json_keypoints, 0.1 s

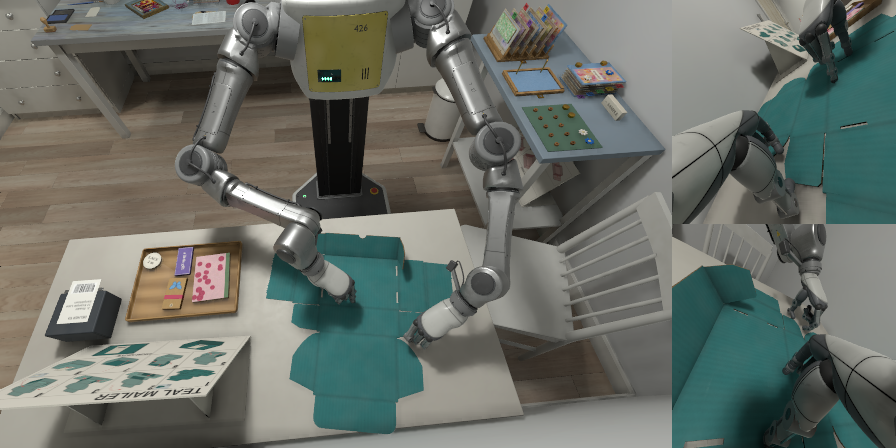R 674 -66 18, 3 2 -100, 58 82 4, 58, tips 10 -4 134, 16 93 139, 7 48 68, -11 46 60. L 801 135 9, 14 -11 -98, -42 89 -16, 24, tips 15 -21 123, 17 -77 124, 7 -47 80, -11 -43 71. Base. Camera 963 -89 873, -51 3 -86, 8 100 -1
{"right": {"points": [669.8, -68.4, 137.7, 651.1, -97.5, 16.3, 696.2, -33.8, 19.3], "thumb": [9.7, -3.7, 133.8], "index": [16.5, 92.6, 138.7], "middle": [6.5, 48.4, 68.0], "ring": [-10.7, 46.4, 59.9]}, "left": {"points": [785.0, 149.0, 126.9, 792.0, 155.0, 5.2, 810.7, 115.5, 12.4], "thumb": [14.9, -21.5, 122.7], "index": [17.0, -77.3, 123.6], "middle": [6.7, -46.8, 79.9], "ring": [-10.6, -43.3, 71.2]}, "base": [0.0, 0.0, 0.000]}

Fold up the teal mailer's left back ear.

{"right": {"points": [672.6, -67.1, 114.9, 655.0, -93.5, -5.0, 691.3, -42.0, -5.1], "thumb": [12.2, 42.6, 130.8], "index": [18.8, 62.2, 136.4], "middle": [6.5, 48.5, 67.9], "ring": [-10.7, 45.5, 60.6]}, "left": {"points": [786.7, 147.6, 131.4, 793.7, 152.4, 9.8, 811.7, 114.6, 16.7], "thumb": [15.4, -23.3, 122.5], "index": [17.0, -77.4, 123.7], "middle": [6.8, -46.8, 79.8], "ring": [-10.6, -43.4, 71.8]}}
